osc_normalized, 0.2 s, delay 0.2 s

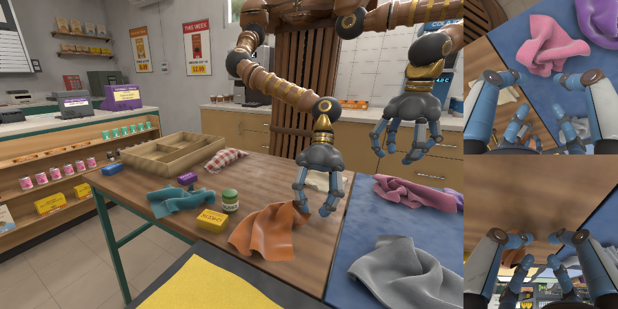R 727 311 42, 49 10 -87, 45 82 35, 45, tips 0 -33 179, 32 0 179, 0 32 179, -32 0 179. L 480 486 159, 0 0 -100, -34 94 0, 72, tips 0 45 179, 45 0 179, 0 -46 179, -45 0 179. Base. Camera 1256 401 391, -77 -53 -36, -56 83 -2

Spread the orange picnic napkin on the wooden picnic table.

[0.013, 0.003, -0.022, 0.000, 0.000, 0.000, 0.57, 0.000, 0.019, -0.001, -0.015, 0.000, -0.001, 0.000, -0.015, -0.001, 0.015, 0.000, -0.001, 0.000, 0.000, 0.000, 0.000, 0.000, 0.000, 0.27, 0.000, 0.000, 0.000, 0.000, 0.000, 0.000, 0.000, 0.000, 0.000, 0.000, 0.000, 0.000, 0.000, 0.000, 0.000]
